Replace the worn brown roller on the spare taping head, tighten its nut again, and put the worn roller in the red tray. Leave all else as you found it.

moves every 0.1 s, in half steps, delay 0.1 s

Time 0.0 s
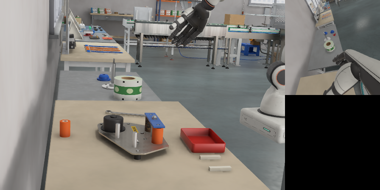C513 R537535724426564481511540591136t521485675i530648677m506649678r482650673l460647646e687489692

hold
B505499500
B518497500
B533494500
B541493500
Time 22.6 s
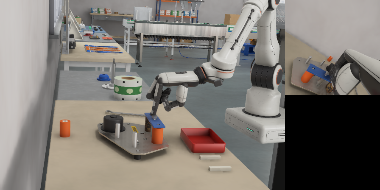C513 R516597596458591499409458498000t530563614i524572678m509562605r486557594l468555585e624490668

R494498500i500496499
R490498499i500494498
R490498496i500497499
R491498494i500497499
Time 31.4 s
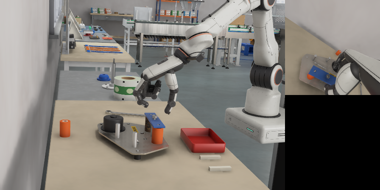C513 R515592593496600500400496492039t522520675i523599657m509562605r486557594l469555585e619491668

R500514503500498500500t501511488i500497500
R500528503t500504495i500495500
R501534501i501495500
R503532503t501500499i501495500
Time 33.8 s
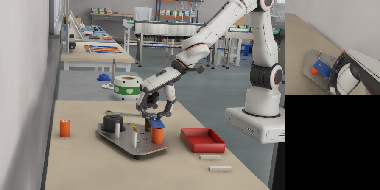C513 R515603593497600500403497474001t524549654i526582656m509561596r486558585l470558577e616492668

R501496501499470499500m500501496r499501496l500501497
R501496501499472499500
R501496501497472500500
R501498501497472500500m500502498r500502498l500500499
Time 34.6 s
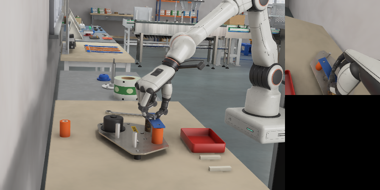C513 R514602592498600499423497436003t524549654i526582656m509564589r486560579l469559573e613492671

R501496501499466499500
R500496500499464499500
R501498499499460499500
R501498499499462499500
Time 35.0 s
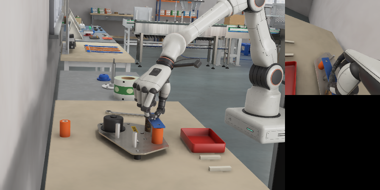C513 R514602592498600498445497417003t524549654i526582656m509564589r486560579l469559572e609494672

R501496501497472500500
R501498501497482500500
R501498501499490499500
hold
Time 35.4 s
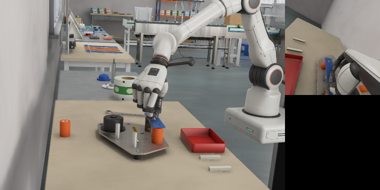C513 R514602592498600497465496407003t524549654i526582656m509564589r486560579l469559572e605496671

hold
hold
R501494501
R501490501
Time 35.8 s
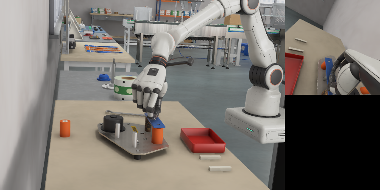C513 R514602592499600496466496406003t524549654i526582656m509564589r486560579l469559572e604496671

R501486501
R501488501
R501488501
R501486501
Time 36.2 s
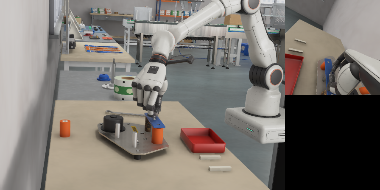C513 R514600592499600497466496406003t524549654i526582656m509564589r486560579l469559572e605496671

hold
hold
hold
R506484497
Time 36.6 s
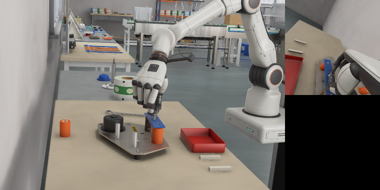C513 R514599591499600497466496406003t524549654i526582656m509564589r486560579l469559572e605495672

R514472488500498500500
R532474467501494501500
R547490446501492501500
R563504427500490500500
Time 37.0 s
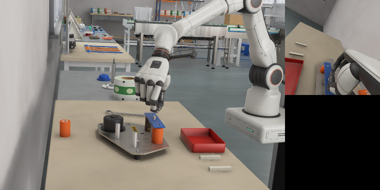C513 R517595588499600497468497405003t524549654i526582656m509564589r486560579l469559572e607494671

R571514418500486500500
R574520415499486499500
R574524415499486499500
R574528415497486500500
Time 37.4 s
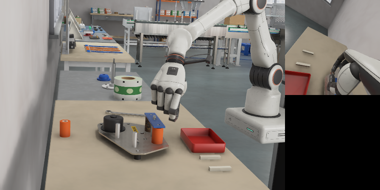C513 R532598570499600498477498403003t524549654i526582656m509564589r486560579l469559572e610495665

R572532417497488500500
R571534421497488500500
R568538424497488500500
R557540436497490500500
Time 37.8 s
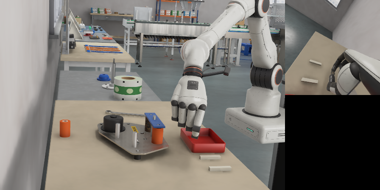C513 R545604553500600498485498401003t524549654i526582656m509564589r486560579l469559572e610499656

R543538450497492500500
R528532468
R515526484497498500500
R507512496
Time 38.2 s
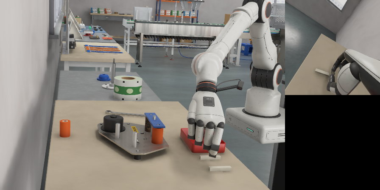C513 R557614539500600498493498400003t524549654i526582656m509564589r486560579l469559572e610503648

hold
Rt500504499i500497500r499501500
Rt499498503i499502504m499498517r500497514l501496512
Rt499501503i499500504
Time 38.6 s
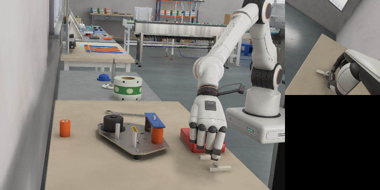C513 R558616538500600497493497400000t525555652i527576653m509564589r486560579l469559572e610504647

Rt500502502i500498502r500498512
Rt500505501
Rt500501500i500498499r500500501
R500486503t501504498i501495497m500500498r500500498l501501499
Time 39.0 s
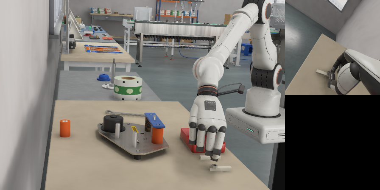C513 R558616538500600497493497400000t524557655i526576657m509562605r486557594l469555584e610504647

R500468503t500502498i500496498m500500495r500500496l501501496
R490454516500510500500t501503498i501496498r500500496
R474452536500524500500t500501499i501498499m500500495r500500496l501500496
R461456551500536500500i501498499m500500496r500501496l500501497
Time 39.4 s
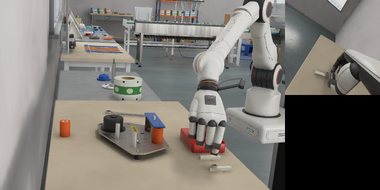C513 R557611540500600497490497401000t524557654i527574657m509562601r486557590l470556581e611502650

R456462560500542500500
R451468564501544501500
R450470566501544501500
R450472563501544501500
